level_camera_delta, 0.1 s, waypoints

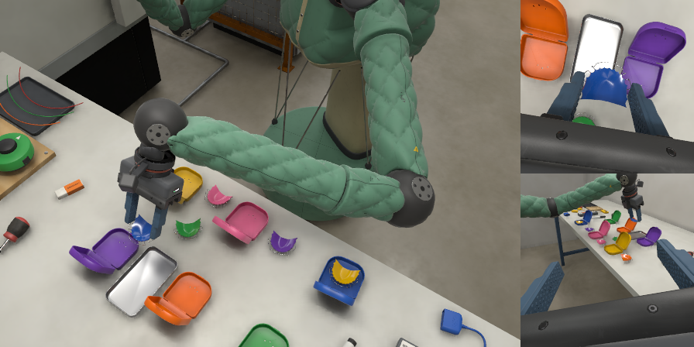R -323 622 1078, 41 7 -91, -86 -29 -41, 110. L -215 739 458, -25 89 -39, -84 0 55, 52. Camera 867, 1 79 62, 100 -1 0

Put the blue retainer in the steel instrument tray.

R500500500500500500500 L489531453502500498496
